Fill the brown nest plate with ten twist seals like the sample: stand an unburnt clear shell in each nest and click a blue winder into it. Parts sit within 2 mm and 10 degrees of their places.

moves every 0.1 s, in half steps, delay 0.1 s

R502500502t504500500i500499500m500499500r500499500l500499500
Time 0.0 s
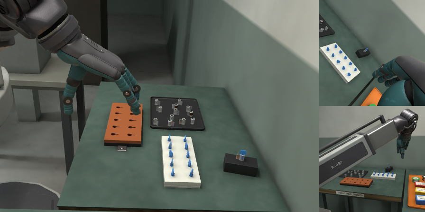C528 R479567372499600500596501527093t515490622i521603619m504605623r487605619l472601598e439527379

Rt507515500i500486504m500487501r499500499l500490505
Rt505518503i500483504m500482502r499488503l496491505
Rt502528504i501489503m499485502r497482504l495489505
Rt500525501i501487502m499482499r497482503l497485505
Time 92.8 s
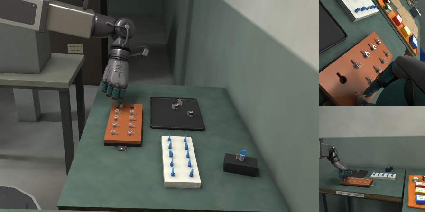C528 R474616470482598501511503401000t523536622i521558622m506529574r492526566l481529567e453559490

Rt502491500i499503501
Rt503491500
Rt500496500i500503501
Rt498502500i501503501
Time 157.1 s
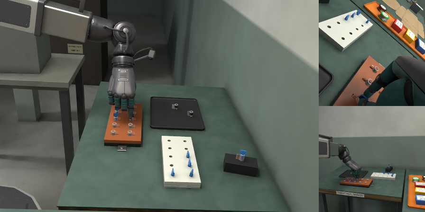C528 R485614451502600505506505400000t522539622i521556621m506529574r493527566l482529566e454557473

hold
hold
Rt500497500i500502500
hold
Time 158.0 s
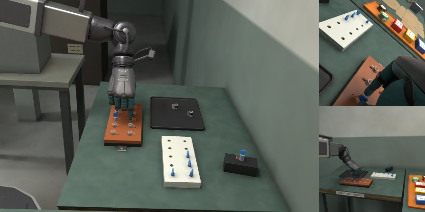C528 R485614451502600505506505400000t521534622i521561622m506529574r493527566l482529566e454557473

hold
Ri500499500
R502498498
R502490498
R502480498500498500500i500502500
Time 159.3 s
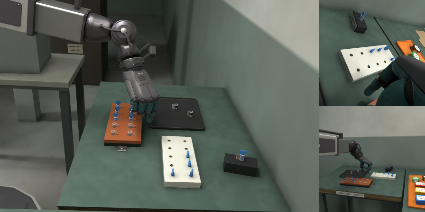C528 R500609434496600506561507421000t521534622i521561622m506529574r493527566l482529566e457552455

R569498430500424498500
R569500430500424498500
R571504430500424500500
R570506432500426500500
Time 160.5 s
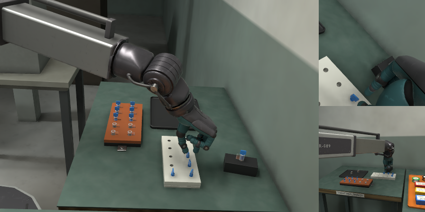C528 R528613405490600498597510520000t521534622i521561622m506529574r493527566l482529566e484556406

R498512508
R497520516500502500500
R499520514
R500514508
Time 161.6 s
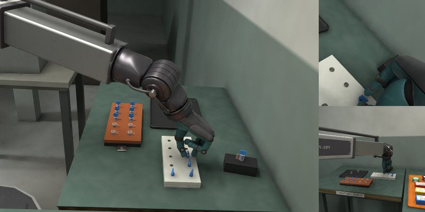C528 R528617407491600498598510519000t521534622i521561622m506529574r493527566l482529566e483560408

Rt500503500i500497500
Rt500504499
hold
Ri500499500
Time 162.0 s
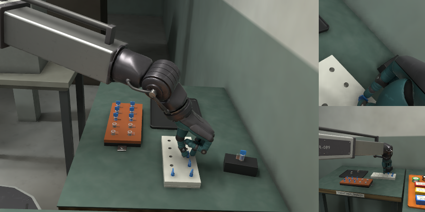C528 R528617407491600498598510519000t521537623i521557622m506529574r493527566l482529566e483560408

hold
Rt500501500
hold
hold
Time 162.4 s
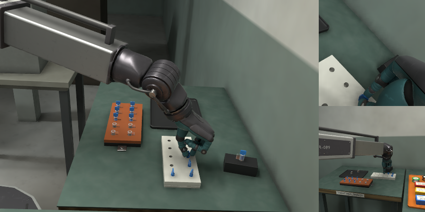C528 R528617407491600498598510519000t521539622i521556621m506529574r493527566l482529566e483560408

R500490502
R500480502
R500472500
R500466500500502500500
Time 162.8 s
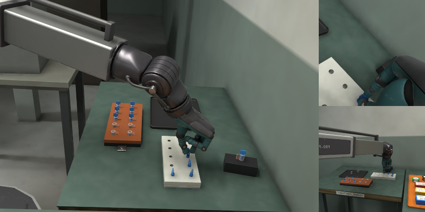C528 R528615407491600498598510519000t522539622i521556621m506529574r493527566l482529566e483558408

R493456507500508500500
R479452512500518500500
R459464525500536500500
R440482535500552500500
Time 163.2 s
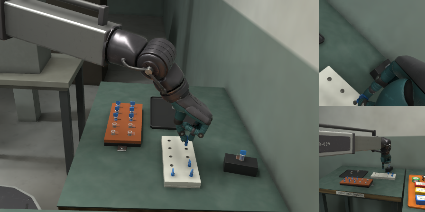C528 R525605409491600499599509510000t522539622i521556621m506529574r493527566l482529566e480551410

R426494543500564500500
R420496545500570500500
R417498549500572502500
R417500549500572502500
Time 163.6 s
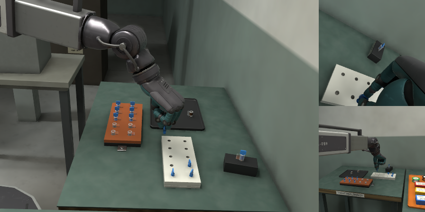C528 R509603418492600504593509463000t522539622i521556621m506529574r493527566l482529566e463548427

R417502549500572502500
R417502549500572502500
R419504551500572502500
R421508550499572504500
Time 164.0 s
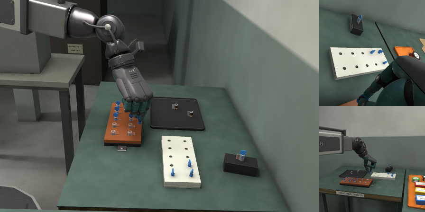C528 R491603429496600508561508421000t522539622i521556621m506529574r493527566l482529566e450547445

R428512545499566504500
R437516539499556504500
R455516530499540504500
R474512519499524504500
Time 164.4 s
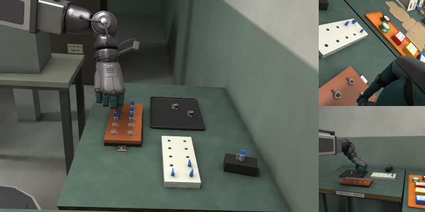C528 R477606438500600508521508403000t522539622i521556621m506529574r493527566l482529566e443549459

R488508508502512502500
R498504502502504502500
hold
hold
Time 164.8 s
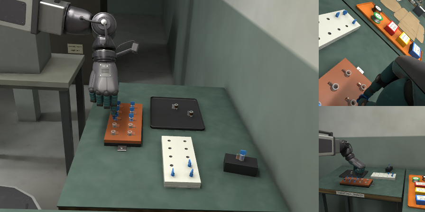C528 R474607440499600508513508401000t522539622i521556621m506529574r493527566l482529566e442550462

hold
R500510502496508497500
R499520504495516495500
R499520504497512495500
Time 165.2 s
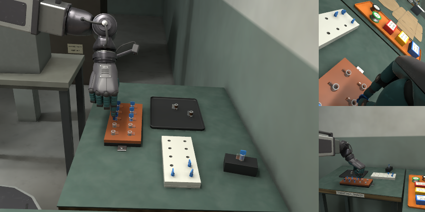C528 R474608440501600507510507401000t522539622i521556621m506529574r493527566l482529566e442551462

R502514502
R502512500
R502514500
R500516500
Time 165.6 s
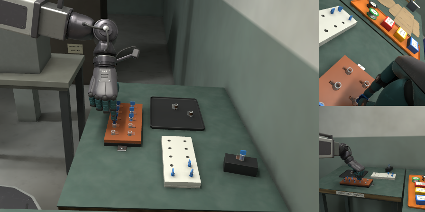C528 R474611440503600506506506400000t522539622i521556621m506529574r493527566l482529566e443554464

R500516500
R502512498
R502508498500502500500
hold
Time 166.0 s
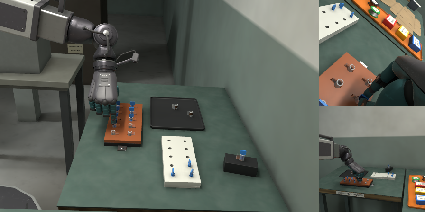C528 R474614440503600506506506400000t522539622i521556621m506529574r493527566l482529566e443557464

hold
hold
Rt500498500i500502501
hold
Rt500498500
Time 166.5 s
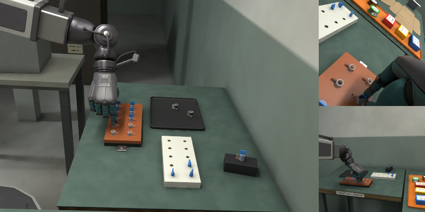C528 R474615440503600506506506400000t522539622i521556621m506529574r493527566l482529566e443557464

Rt500497500i500502500
Rt500497500
Ri500502500
Ri500502500
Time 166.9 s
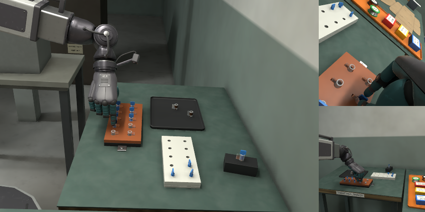C528 R474615440503600506506506400000t521535622i521559622m506529574r493527566l482529566e443557464

hold
hold
R502490500i500501500
R502478498500498500500
R512476492500490500500
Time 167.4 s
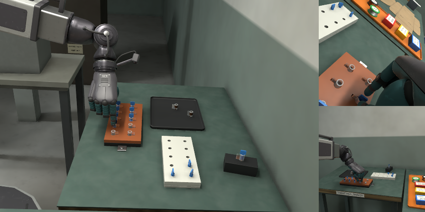C528 R474614440503600506506506400000t521534622i521561622m506529574r493527566l482529566e443556464

R524482482500480500500
R543488466500462500500
R563490449500444500500
R575492437502432500500
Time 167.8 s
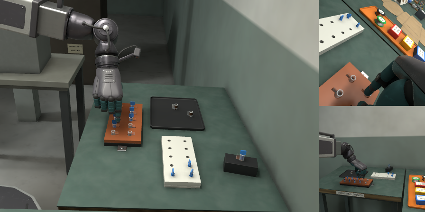C528 R479610436501600506521506402000t521534622i521561623m506529574r493527566l482529566e444553459

R582494433500424500500
R587496431500422500500
R587498431500422500500
R587500431500422498500
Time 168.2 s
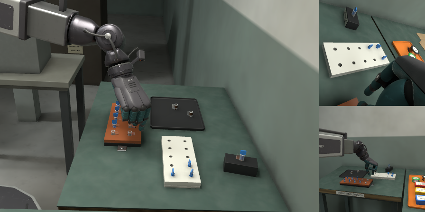C528 R495609423495600507567508427000t521534622i521561623m506529574r493527566l482529566e452552441

R587500431498422498500
R589502432498422498500
R588506434498424500500
R579512440500430500500
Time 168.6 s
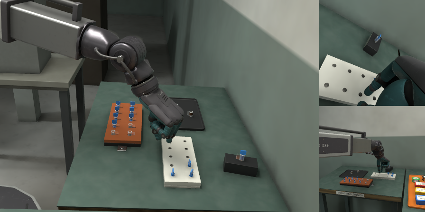C528 R513609408491600503596509475000t521534622i521561623m506529574r493527566l482529566e466552418

R567518450500440500500
R548518464500456498500
R531516479500474498500
R514508491500488498500
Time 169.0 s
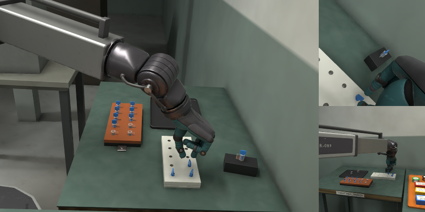C528 R527612397490599498598510518000t521534622i521561623m506529574r493527566l482529566e482555400

hold
hold
hold
R500512508500502500500
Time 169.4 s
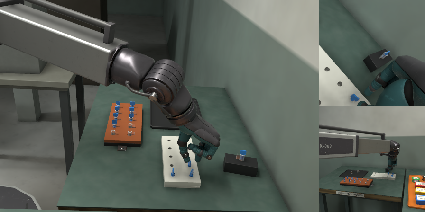C528 R528613396491600498597509523000t521534622i521561623m506529574r493527566l482529566e484556397

R499522516
R497522514500502502500
R499514506
R500508502
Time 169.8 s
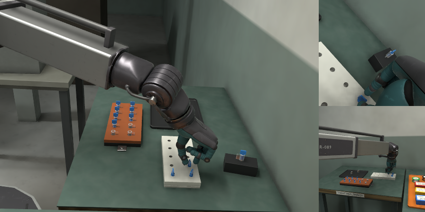C528 R528617398490599498597510522000t521534622i521561623m506529574r493527566l482529566e484559399

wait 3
Rt500501500i500497499
hold
hold
Rt500502500i500497499
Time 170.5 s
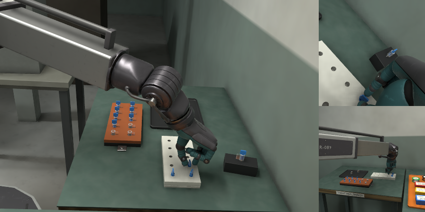C528 R528617398490599498597510522000t521535622i521559622m506529574r493527566l482529566e484560400

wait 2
Rt500502500i500497499
Rt500502500
hold
Rt500502500i500498499
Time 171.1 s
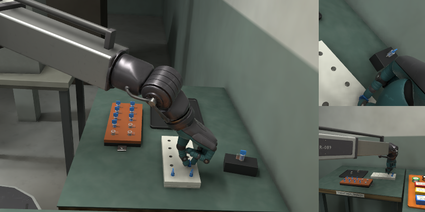C528 R528617398490599498597510522000t522537622i521555620m506529574r493527566l482529566e484560400

Rt501502500
Ri500498499
R502498500t501503499
R502490500t501504499i500499500
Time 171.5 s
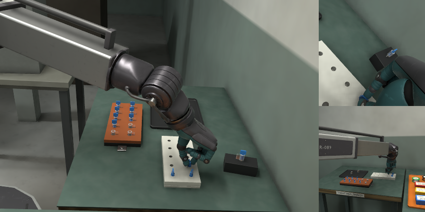C528 R528617398490599498597510522000t522538623i521554620m506529574r493527566l482529566e484560400

R502482500
R500472502t501504499
R500464502500502500500i500497499
R495456507500508500500t501502499
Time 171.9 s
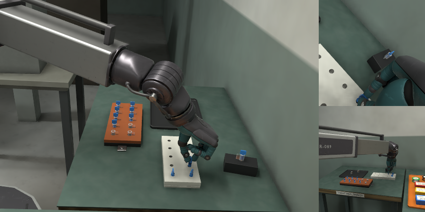C528 R528614398490599498597510522000t523539622i521555621m506529574r493527566l482529566e484557400

R484454517500518500500
R467466532500536500500
R452482546500554500500
R442492556500566500500
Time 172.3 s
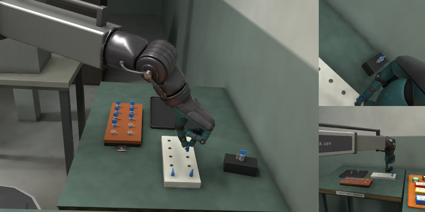C528 R524605402490600499599510508000t523539622i522555620m506529574r493527566l482529566e479549406

R435496561500570500500
R434498565500572502500
R434498565500574502500
R434500565500574502500
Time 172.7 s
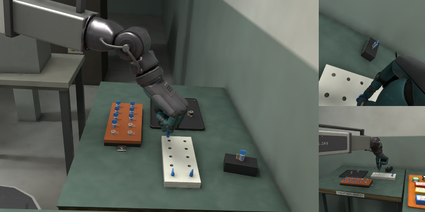C528 R511604414492600504591509459000t523539622i522554620m506529574r493527566l482529566e464548427

R434504565498574502500
R436506565500574502500
R438508565500572502500
R443512560499566504500
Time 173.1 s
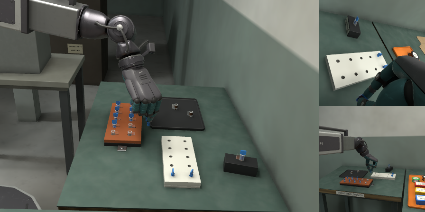C528 R497604428496600508556509418000t523539622i522554620m506529574r493527566l482529566e456548447

R451516552499556504500
R464516536499540504500
R479512522501526504500
R492508511
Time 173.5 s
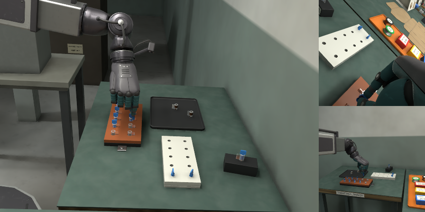C528 R487606439499600508519508402000t523539622i522554620m506529574r493527566l482529566e453550461

R499504504500504502500
R500502500500500502500
R502500500
hold
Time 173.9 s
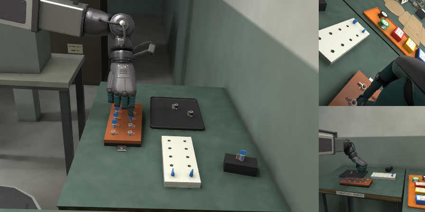C528 R486607440499600508513508401000t523539622i522554620m506529574r493527566l482529566e454551462

hold
hold
R500510498504496501500
R500520498506492501500
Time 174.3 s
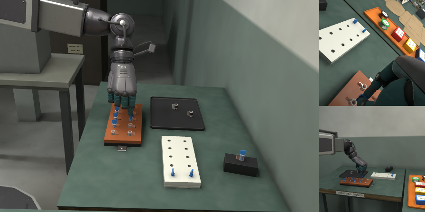C528 R486607440498600509514509401000t523539622i522554620m506529574r493527566l482529566e454550462

R500520498506492501500
R502514500
R500512500
R500514500
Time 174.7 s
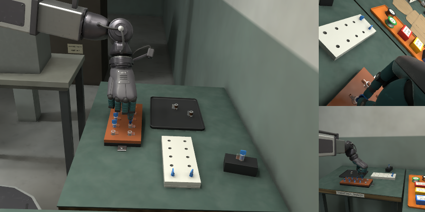C528 R486611440497599512518512402000t523539622i522554620m506529574r493527566l482529566e454553460

R500516498
R502516500
R502512500
R502508500
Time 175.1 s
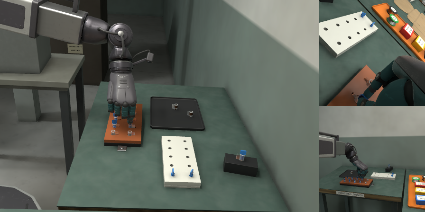C528 R486614440497599512518512402000t523539622i522554620m506529574r493527566l482529566e454555460

hold
hold
hold
Rt502498500i500503501
Rt503499499
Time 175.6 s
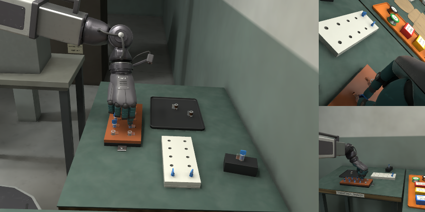C528 R486615440497599512518512402000t523539622i522555620m506529574r493527566l482529566e454556460

Rt503499499
Rt500498500i500503501
Rt497497500i500501500
Rt496496501i499499500
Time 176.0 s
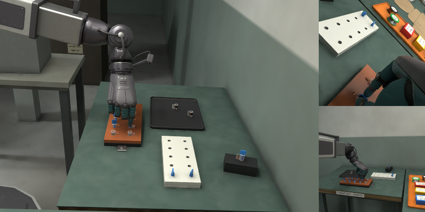C528 R486615440497599512518512402000t525537622i522558622m506529574r493527566l482529566e454556460

Ri499499500
Ri499499500
Rt499500500
Rt499500500i500501500
hold
Ri501500500
Ri500499500
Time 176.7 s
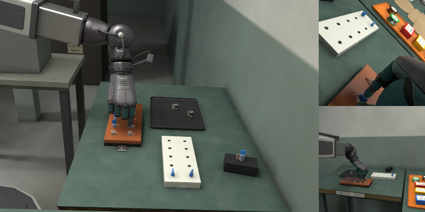C528 R486615440497599512518512402000t521534622i521558622m506529574r493527566l482529566e454556460

R500490500
R502478498500498500500
R509476487500490500500i500501500
R518480473498480500500i500502501
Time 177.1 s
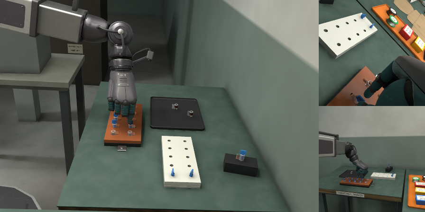C528 R486612440497599512519512403000t521534622i521557622m506529574r493527566l482529566e453554460

R530486451498460500500
R544490429500442498500i501500500
R554492413500428498500i500502500
R560494404498422498500
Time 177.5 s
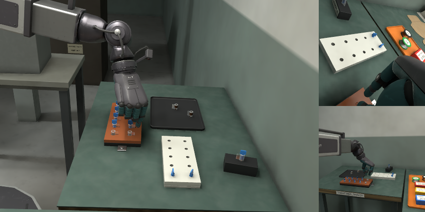C528 R493609428493599510550512414000t521534622i521558622m506529574r493527566l482529566e454552450

R560496400499420496500i500499500
R560498400499420496500i500499500
R562502402499420496500
R562506404499420496500i500501500
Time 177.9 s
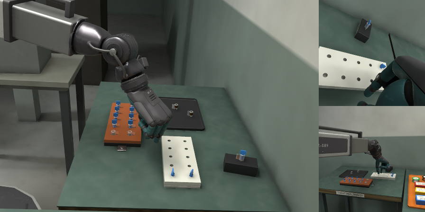C528 R505608407489599505589512457000t521534622i521559622m506529574r493527566l482529566e459551425

R556512413499426494500i500502500
R548518424501438494500
R533520447501456496500
R521516467500472498500i500501500
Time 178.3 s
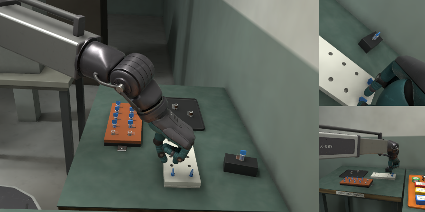C528 R515611390490600500599510505000t521534622i521560622m506529574r493527566l482529566e469554398

R511508486500486500500
hold
hold
hold
R500510508
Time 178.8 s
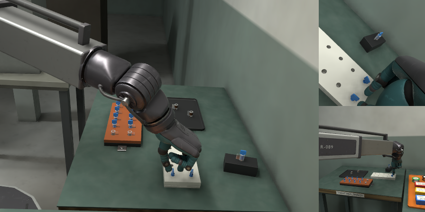C528 R517613387490600499599510514000t521534622i521561622m506529574r493527566l482529566e473556391

R499520516
R499522514498498500500
R501516506
R502508502500500500500
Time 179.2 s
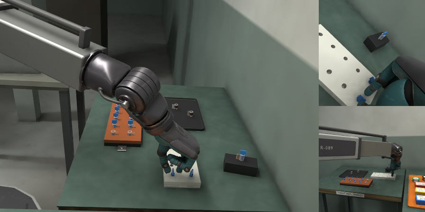C528 R517616389490600498598510514000t521534622i521561622m506529574r493527566l482529566e473559393

hold
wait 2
Rt500502500i500497499
hold
hold
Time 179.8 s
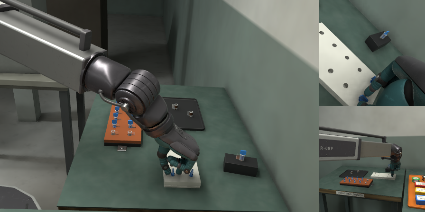C528 R517617389491600499598510514000t521535622i521559622m506529574r493527566l482529566e473560393

Rt500502500i500497499
Rt500503500
hold
Rt500503500i500497499
Rt500501500
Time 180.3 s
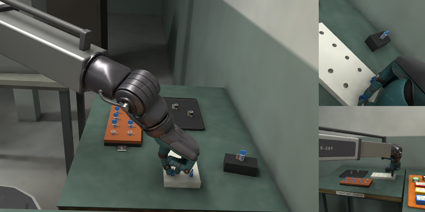C528 R517617389491600499598510514000t521538623i521556621m506529574r493527566l482529566e473560393

hold
Ri500498499
hold
Ri500498499
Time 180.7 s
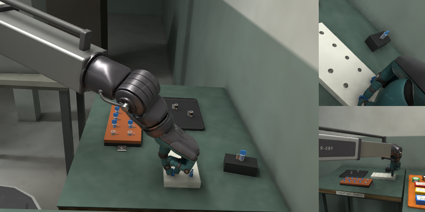C528 R517617389491600499598510514000t521538623i521554620m506529574r493527566l482529566e473560393

Rt501502499i500498499
R502492500
R502482500t501503499i500499500
R500472502t501504499
